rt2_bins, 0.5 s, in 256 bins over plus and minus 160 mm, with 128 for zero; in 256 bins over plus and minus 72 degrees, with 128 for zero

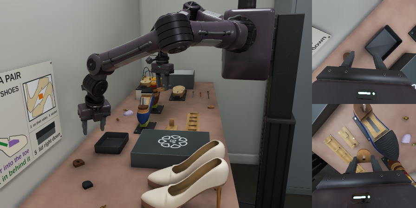R 432 -33 199, 0 -1 -100, 93 -38 0, 40. L 581 384 119, 28 -25 -93, -64 -76 1, 58. Base. Camera 30 1198 507, 32 -90 -29, -94 -33 -2

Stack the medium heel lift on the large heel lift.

0 161 208 138 129 128 179 181 144 185 91 128 128 142 122 128 128 128
